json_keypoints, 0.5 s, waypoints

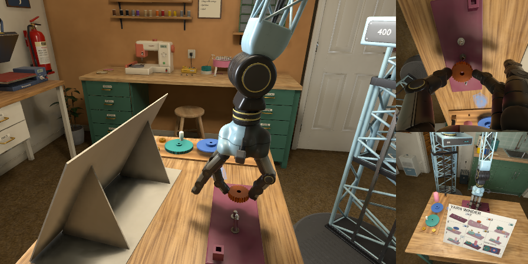R 683 -14 93, 0 0 -100, 71 -71 0, 44, tips 0 -35 176, 30 100 174, 0 33 178, -30 100 174. Camera 1010 379 463, -43 -81 -40, -89 46 2
{"arm": {"points": [683.1, -14.5, 212.8, 660.3, 8.5, 92.9, 705.8, -36.9, 92.8], "thumb": [0.0, -34.6, 175.5], "index": [30.3, 100.4, 174.5], "middle": [0.0, 32.9, 177.7], "ring": [-30.3, 100.4, 174.5]}}

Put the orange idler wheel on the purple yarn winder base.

{"arm": {"points": [696.6, 3.3, 187.0, 682.5, 22.6, 66.8, 711.3, -17.8, 67.2], "thumb": [0.0, -23.0, 172.6], "index": [30.3, 100.2, 174.6], "middle": [0.0, 16.5, 173.1], "ring": [-30.3, 100.2, 174.5]}}
